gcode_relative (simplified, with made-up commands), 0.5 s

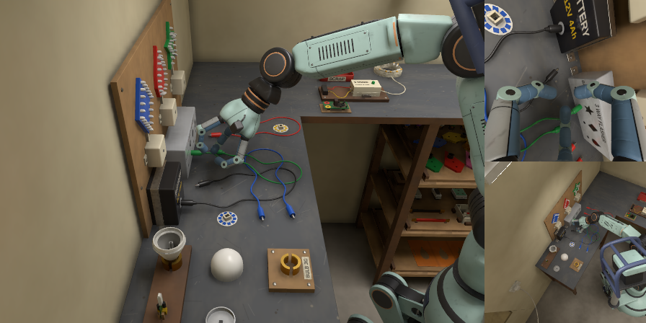R 544 292 914, 34 55 -76, 94 -13 33, 30, tips 0 -23 133, 20 12 133, -20 12 133. Base. Camera 11 797 1452, 52 -60 -60, -76 -65 0

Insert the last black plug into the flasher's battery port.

G91 G1 X-10.1 Y20.3 Z-29.7 A0.6 B-0.1 C6.7 S30.0
